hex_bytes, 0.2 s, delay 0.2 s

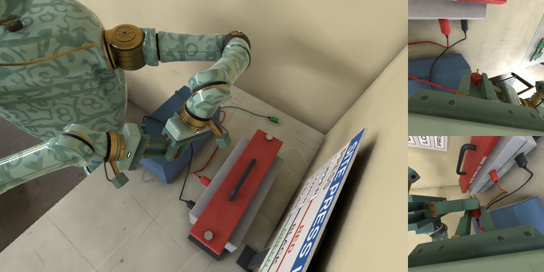R -78 513 291, 81 52 27, -41 84 -36, 22. L -59 513 277, -39 89 -23, -67 -45 -59, 22. Base. Camera 742, 3 84 54, 100 -3 0

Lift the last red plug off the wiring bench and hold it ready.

8038037FC800800800FF3800800800800800800FFF89772F889
